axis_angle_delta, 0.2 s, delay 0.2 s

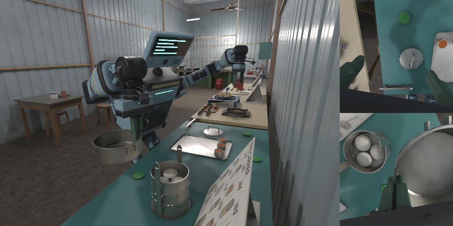R 542 -548 302, 1 1 -100, -11 -99 -1, 3. L 499 390 365, -1 0 -100, 0 -100 0, 110. Base. Camera 986 -897 534, -63 72 -28, 76 65 -3

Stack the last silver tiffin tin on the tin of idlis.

right position: -0.2 1.0 0.4; rotation: -0.04 0.01 1.00 11.4; gripper: 0.0
left position: 0.0 0.0 0.0
base: 0.0 0.0 0.0
